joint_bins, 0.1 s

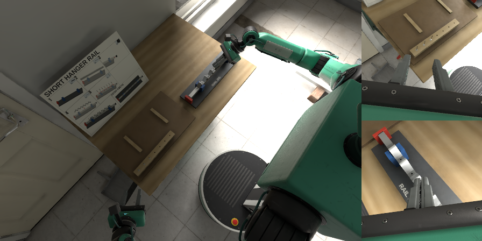R joints 11 46 -15 106 -103 65 -42, 562 -285 98, 35 61 -71, 87 -50 0, 1. L joints -21 46 32 122 -93 77 -41, 439 424 199, 49 -54 -68, -74 -67 0, 40. Torso joints 722. Base. Camera 297 324 1006, 22 -27 -94, -77 -63 0

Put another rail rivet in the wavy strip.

128 128 128 128 128 128 128 0 128 128 128 128 128 128 128 93 128 128 128 128
